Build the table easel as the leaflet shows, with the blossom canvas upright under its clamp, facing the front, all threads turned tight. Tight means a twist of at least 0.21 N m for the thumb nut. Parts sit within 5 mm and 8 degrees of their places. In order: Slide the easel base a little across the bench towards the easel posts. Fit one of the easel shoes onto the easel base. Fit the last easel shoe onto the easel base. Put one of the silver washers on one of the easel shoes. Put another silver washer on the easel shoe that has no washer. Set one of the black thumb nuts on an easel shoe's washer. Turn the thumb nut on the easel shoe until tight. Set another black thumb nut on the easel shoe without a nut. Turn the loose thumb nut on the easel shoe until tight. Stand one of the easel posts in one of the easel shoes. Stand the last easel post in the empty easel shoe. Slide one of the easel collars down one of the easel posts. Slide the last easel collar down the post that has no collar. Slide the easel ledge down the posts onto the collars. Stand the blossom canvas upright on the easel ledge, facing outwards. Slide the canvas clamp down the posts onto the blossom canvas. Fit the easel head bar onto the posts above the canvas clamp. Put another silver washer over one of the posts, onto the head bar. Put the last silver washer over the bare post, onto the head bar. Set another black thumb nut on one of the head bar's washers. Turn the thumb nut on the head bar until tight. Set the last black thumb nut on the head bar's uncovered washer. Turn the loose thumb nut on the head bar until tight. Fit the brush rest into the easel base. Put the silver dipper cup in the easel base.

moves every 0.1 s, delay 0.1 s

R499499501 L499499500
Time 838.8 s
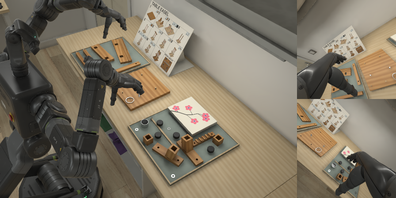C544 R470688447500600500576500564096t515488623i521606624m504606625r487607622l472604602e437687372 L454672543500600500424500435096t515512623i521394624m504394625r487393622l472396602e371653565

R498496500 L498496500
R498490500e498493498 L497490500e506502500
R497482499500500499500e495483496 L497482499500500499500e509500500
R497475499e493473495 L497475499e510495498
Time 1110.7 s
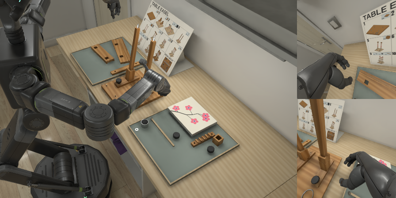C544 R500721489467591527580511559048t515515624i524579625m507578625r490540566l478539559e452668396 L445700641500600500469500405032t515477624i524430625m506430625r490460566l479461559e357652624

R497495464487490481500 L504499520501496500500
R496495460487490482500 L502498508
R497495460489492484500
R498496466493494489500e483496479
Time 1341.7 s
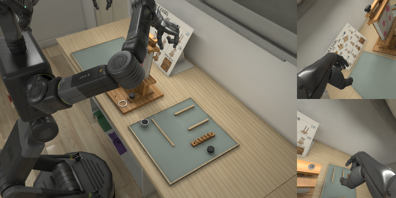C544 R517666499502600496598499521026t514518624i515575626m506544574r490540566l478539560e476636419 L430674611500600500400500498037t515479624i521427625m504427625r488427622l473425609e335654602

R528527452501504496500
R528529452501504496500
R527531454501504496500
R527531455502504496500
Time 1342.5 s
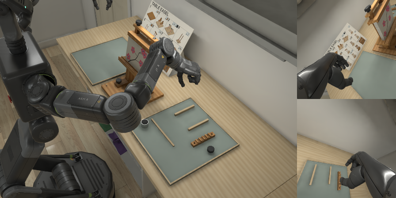C544 R538689464512599499599488510026t515518624i515575626m506544574r490540566l478539560e473652390 L431674611500600500400500498037t515479624i521427625m504427625r488427622l473425609e335654602

R524538460501503497500
R524540460501503497500
R522541461501503497500
R522543462501502497500e491512486
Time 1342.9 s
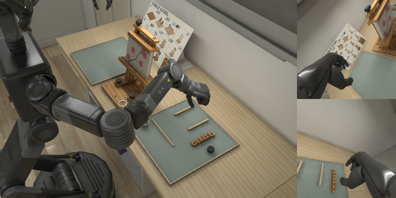C544 R547704449516599500599484506026t514518624i515575626m506544574r490540566l478539560e470661382 L431674611500600500400500497037t515479624i521427625m504427625r488427622l473425609e335654602

R521544464501502497500
R520544466501502497500
R519545467501502498500
R517543471501502498500
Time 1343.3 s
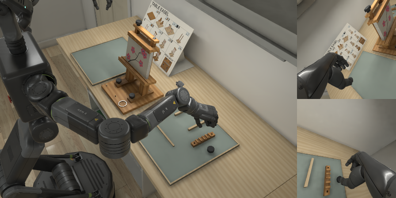C544 R555718437519598500598481503026t515519624i515575626m506544574r490540566l478539560e467666378 L431674611500600500400500497037t515479624i521427625m504427625r488427622l473425609e335654602

R512535479
R507525487
R503512494
hold
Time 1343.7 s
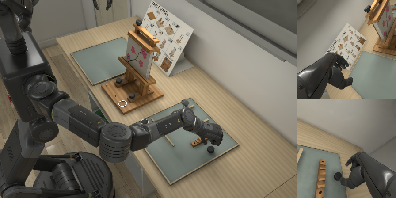C544 R561735426521598501598479501026t514519624i515575626m506544574r490540566l478539560e467670378 L431674611500600500400500497037t515479624i521427625m504427625r488427622l473425609e335654602

hold
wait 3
R499499501
hold
hold
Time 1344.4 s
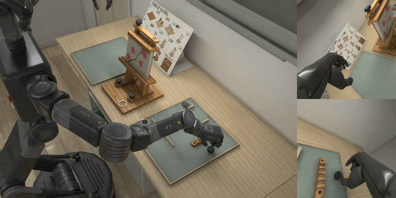C544 R561736426521598501598479501026t514519624i515575626m506544574r490540566l478539560e468670378 L431674611500600500400500497037t515479624i521427625m504427625r488427622l473425609e335654602

hold
R498506500
R498513500500500499500
R498520500
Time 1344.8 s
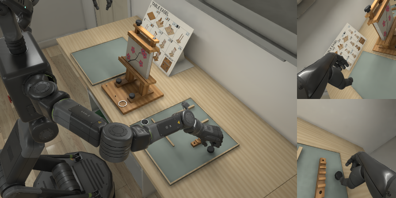C544 R561738426521598501598479501026t515519624i515575626m506544574r490540566l478539560e468670378 L431674611500600500400500497037t515479624i521427625m504427625r488427622l473425609e335654602

R499520500
R499519500
R499515500
R499508501
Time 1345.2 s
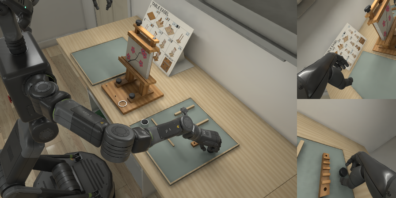C544 R561746426522598501598478501026t515519624i515575626m506544574r490540566l478539560e469673380 L431674611500600500400500497037t515479624i521427625m504427625r488427622l473425609e335654602

R499503500
Rt501500500
hold
Rt501500500
Rt501506500i500493500
Rt501511500i500489500
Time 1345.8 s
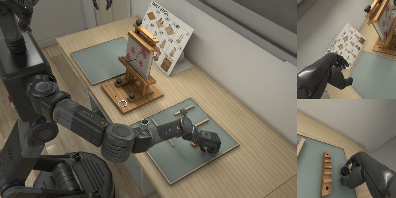C544 R561747426522598501598478501026t514519624i515575626m506544574r490540566l478539560e469674381 L430674611500600500400500497037t515479624i521427625m504427625r488427622l473425609e335654602

Rt501505499i501495499
Rt500509498i501490497m500500498r500500498l501500498
Rt501514497i502486496m500500497r500500497
Rt501515497m500500497r500500497l501500497
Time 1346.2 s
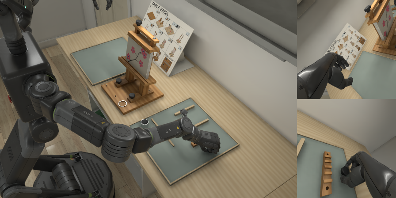C544 R561747426522598501598478501016t515525624i516568625m506544574r490540566l478539559e469674381 L431674611500600500400500497037t515479624i521427625m504427625r488427622l473425609e335654602

Rm500500497r500500497
Rm500500497r500500497l501500498
Rm500500497r500500497l500500498
Rm500500497r500500497l500500498
hold
R499497500m500500497r500501497l500501498
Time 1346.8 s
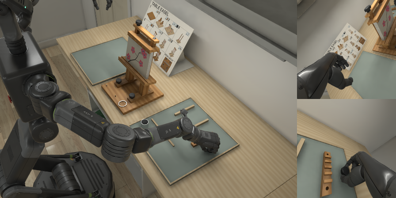C544 R561747426522598501598478501015t515526624i516567625m506544567r490540560l479539554e469674381 L431674611500600500400500497037t515479624i521427625m504427625r488427622l473425609e335654602

R499489500e500494499
R498479501499499500500m500500497l500501498
R495470506499498501500
R491465513499496501500m500501498r500501499l500501499
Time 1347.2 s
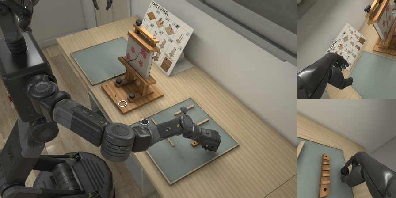C544 R561743426522598500598478502015t515526624i516567625m506544564r490541557l478541552e469672380 L431674611500600500400500497037t515479624i521427625m504427625r488427622l473425609e335654602

R487459522500494501500
R483454528500493502500
R479452533500491503500r499502499
R478453536500490503500e500485501 Le500500500
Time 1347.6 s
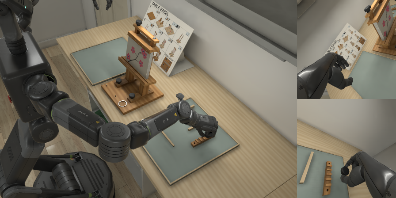C544 R557730433520598501598480508015t515526624i516567625m506545562r490542556l478541551e467669377 L431674611500600500400500497037t515479624i521427625m504427625r488427622l473425609e335654602

R477455537499488503500e502483505
R477455539499487503500
R476456539499485504500
R476456540500484504500
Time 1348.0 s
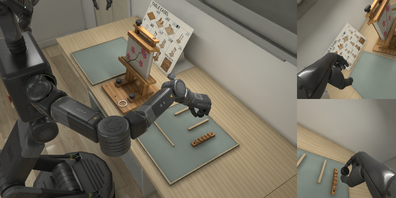C544 R547711449516599503596484524015t515526624i516567625m506545562r489543556l478542551e467663378 L431674611500600500400500497037t515479624i521427625m504427625r488427622l473425609e335654602

R476457540499483505500
R476459540499482505500
R475460541499481505500
R475461542500481505500
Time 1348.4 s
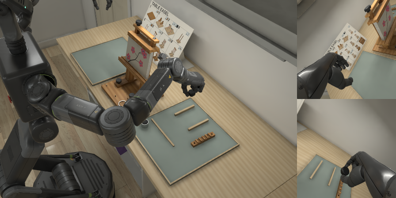C544 R538695465509600505588490546015t515526624i516567625m506545562r489543556l478542551e470658383 L431674611500600500400500497037t515479624i521427625m504427625r488427622l473425609e335654602

R474462543499481505500t502514496l500500499e510480527
R474463543499482505500e509478529
R473464544499482505500
R473465544500483505500
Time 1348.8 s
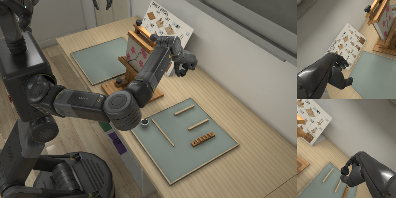C544 R529681481501600504575496566015t516526624i516567625m506545562r489543556l478542551e474650393 L431674611500600500400500497037t515479624i521427625m504427625r488427622l473425609e335654602

R472466545500484504500
R472467546500486504500
R471469547500487503500e503479541
R470472546500489503500
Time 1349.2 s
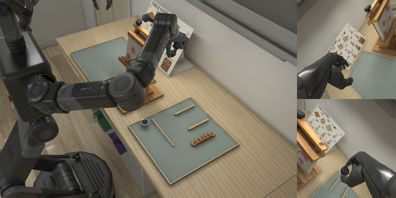C544 R518669499495600503560501580015t516526624i516567625m506545562r489543556l478542550e477644406 L431674611500600500400500497037t515479624i521427625m504427625r488427622l473425609e335654602

R469474546500490502500
R470478545500492502500
R475484538500494502500
R480491529500495501500
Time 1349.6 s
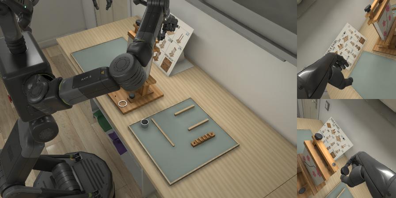C544 R507660517491600502549503587015t516526624i516567625m506545562r489543556l478542550e477638422 L430674611500600500400500497037t515479624i521427625m504427625r488427622l473425609e335654602

R486498518500497501500
R490502511
R495502505501499500500
hold
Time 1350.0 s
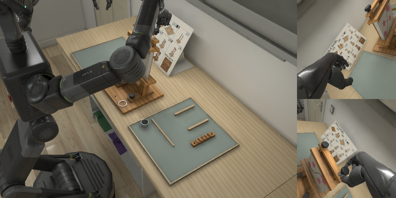C544 R502659524490599501546504589015t516526624i516567625m506545562r489543556l478542550e477636430 L430674611500600500400500497037t515479624i521427625m504427625r488427622l473425609e335654602

R499499499
hold
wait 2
R500499497
R500499496
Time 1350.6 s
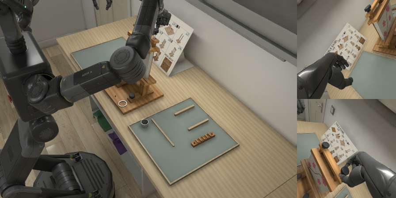C544 R502659525490600502546503589015t516526624i516567625m506545562r489543556l478542550e477637430 L430674611500600500400500498037t515479624i521427625m504427625r488427622l473425609e335654602

hold
hold
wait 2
R500501497
R499503496501500501500e500500495
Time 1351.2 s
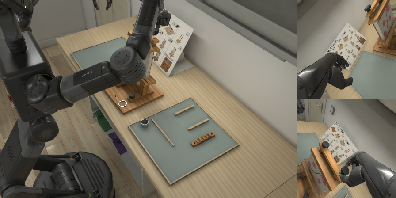C544 R502659524490600502546503589015t516526624i516567625m506545562r489543556l478542550e477637430 L430674611500600500400500497037t515479624i521427625m504427625r488427622l473425609e335654602

R499505495
R499504496502500500500
R499504497
R499504497
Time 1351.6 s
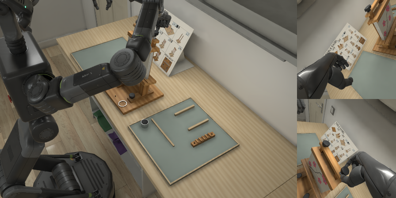C544 R502661523490599503546502589015t516526624i516567625m506545562r489543556l478542550e477637428 L430674611500600500400500497037t515479624i521427625m504427625r488427622l473425609e335654602

R499503498
R499503498
R499503498
hold
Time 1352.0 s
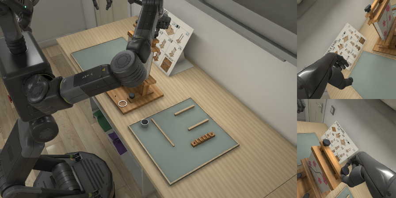C544 R502663523490599504546501589015t516526624i516568625m506545562r489543556l478542550e477638427 L430674611500600500400500497037t515479624i521427625m504427625r488427622l473425609e335654602

R500499498
hold
hold
hold
hold
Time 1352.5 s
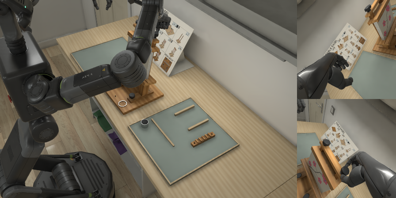C544 R502663523490599504546501589015t516527624i516568625m506545562r489543556l478542550e477638427 L430674611500600500400500497037t515479624i521427625m504427625r488427622l473425609e335654602

hold
Rt501509498i501491498
Rt500500499i500500499m500500502r500500501l500500501
Rt500495500i500505500r500499502l500499502
Rt496496500i504504500m500500503r500499503
Rt489499500i510500500l501499502
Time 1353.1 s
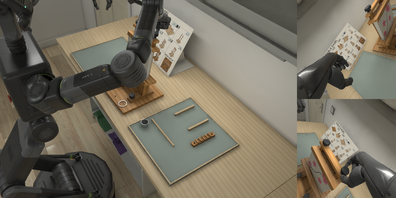C544 R502663523490599504546501589018t516525624i516570625m506545564r490543557l477541551e477638427 L430674611500600500400500497037t515479624i521427625m504427625r488427622l473425609e335654602

Rt484505500i515495500m500500502r500500502
Rt485508500i514492500m500500502l501500501
Rt492509500i507492500r500500501l500500501
Rt501510500i499491499r500500501l500500501
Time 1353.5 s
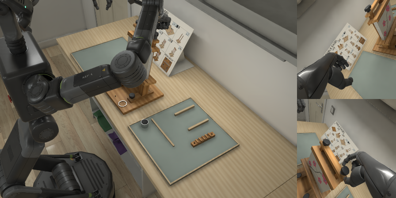C544 R502663523490599504546501589015t500527624i531567625m506545567r490542559l478540553e477638427 L430674611500600500400500498037t515479624i521427625m504427625r488427622l473425609e335654602

Rt507511499i494490498m500500501
Rt508509499i494490498r500500501
Rt509505500i495493498
Rt510505500i494494498l501500501
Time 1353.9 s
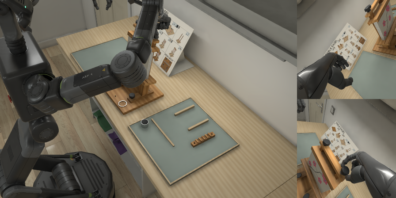C544 R502663523490599504546501589004t499534624i531561625m506545568r490542560l478540554e477638427 L430674611500600500400500497037t515479624i521427625m504427625r488427622l473425609e335654602

Rt511505499i493494497m500500501
Rt512505498i493494497
Rt513506498i492493497
Rt513507498i492492497r500500501
